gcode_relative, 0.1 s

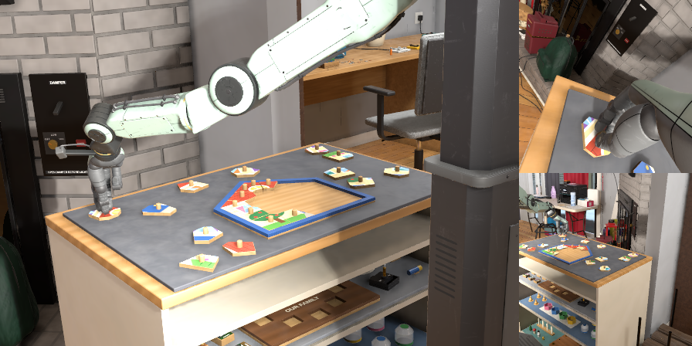R 751 371 37, 0 0 -100, 96 -29 0, 2, tips 19 45 149, 31 66 150, 8 67 150, -13 49 78. Base. Camera -801 851 615, 82 -48 -31, -52 -85 -5

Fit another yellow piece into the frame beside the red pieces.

G91 G1 X0.1 Y0.1 Z2.9 A0.0 B0.0 C0.0 S0.0
